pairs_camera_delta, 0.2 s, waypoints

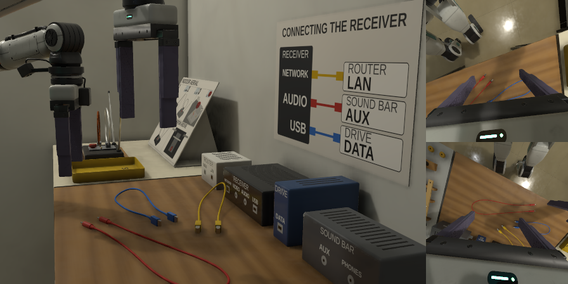R -107 -43 744, 0 98 18, -58 -14 80, 128. L -300 44 985, 0 98 18, -12 -18 98, 128. Camera 338, 0 -98 -18

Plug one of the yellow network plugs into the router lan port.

R: position x=+3 y=+3 z=+3 rotation rx=+0.0 ry=+3.4 rz=+0.6 grip=-40 | L: position x=+4 y=+0 z=+0 rotation rx=-1.8 ry=+1.8 rz=-1.5 grip=-40
